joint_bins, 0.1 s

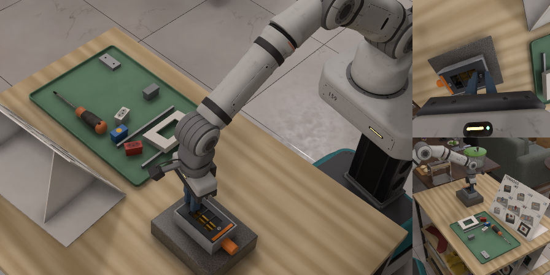R joints -4 48 75 0 58 -168, 712 49 106, 0 0 -100, -13 -99 0, 15. Torso joints 483. Camera 1292 722 1320, -44 -49 -75, -79 61 6

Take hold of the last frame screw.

128 128 128 128 128 128 0 128
